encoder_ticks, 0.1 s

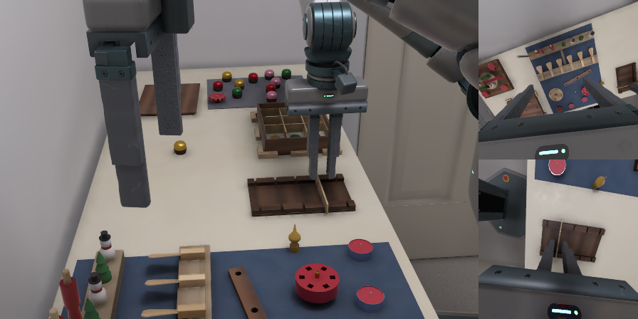R joints 123 16 -97 119 119 -77 -2, 410 10 51, 0 0 -100, 98 17 0, 20. L joints 151 36 -138 63 132 -108 13, 583 432 302, 0 0 -100, 0 -100 0, 128. Torso joints 391. Base. Camera 438 910 563, 11 -87 -48, -99 -12 -3
3449,2227,944,3405,3405,1169,2028,20,3762,2463,478,2764,3545,825,2193,128,391,0,0,2048

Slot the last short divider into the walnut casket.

3442,2226,937,3410,3393,1176,2032,20,3762,2463,478,2764,3545,825,2193,128,391,0,0,2048
